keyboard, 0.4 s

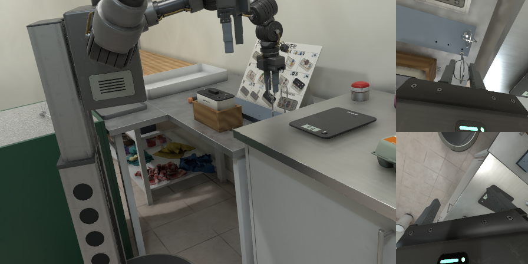R 76 169 1037, 0 100 0, 30 0 95, 110. L 228 411 1423, 0 100 0, 47 0 -88, 33. Base. Camera 568, -4 36 93, 99 12 0

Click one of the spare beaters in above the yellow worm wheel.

L> a52 r56 w17 x33
